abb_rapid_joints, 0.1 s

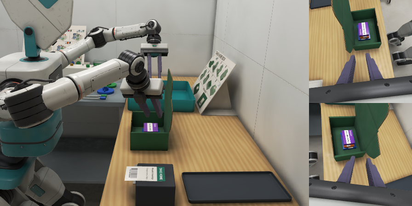R joints 120 59 -102 103 -61 64 -27, 507 -166 181, 30 53 -79, 92 -38 10, 34. L joints 120 45 -107 68 -42 88 -66, 538 217 204, 1 -55 -84, -100 0 -1, 31. Torso joints 238. Camera 432 -1148 564, 7 94 -33, 100 -7 3
T_ROB_R: MoveAbsJ [119.8,58.8,-101.7,103.4,-61.1,63.7,-26.6], vmax, fine, tool0;
T_ROB_R: g_MoveTo 33.9;
T_ROB_L: MoveAbsJ [119.6,45.0,-106.9,67.6,-42.3,88.2,-65.9], vmax, fine, tool0;
T_ROB_L: g_MoveTo 31.4;
Set_torso [238.2];

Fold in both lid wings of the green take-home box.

T_ROB_R: MoveAbsJ [117.9,55.9,-99.0,91.5,-53.6,75.8,-43.9], vmax, fine, tool0;
T_ROB_L: MoveAbsJ [115.7,33.1,-106.6,48.9,-40.4,94.1,-70.0], vmax, fine, tool0;
T_ROB_L: g_MoveTo 36.4;
